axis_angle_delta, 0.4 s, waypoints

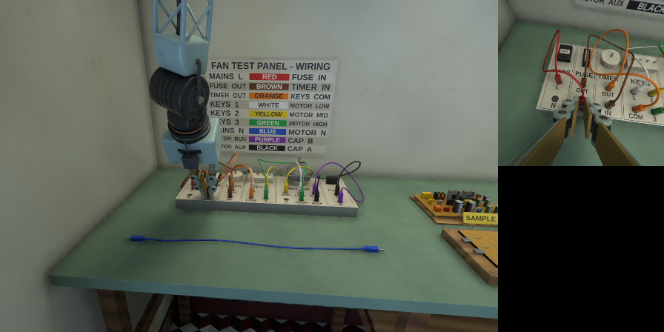R 539 -693 68, 0 -51 -86, -100 0 0, 11. Base. Camera 361 2 416, 8 -93 -36, -100 -8 1

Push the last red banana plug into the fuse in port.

position: -0.1 -0.1 -0.2; rotation: 0.91 0.41 0.06 0.7; gripper: 2.1
base: 0.0 0.0 0.0
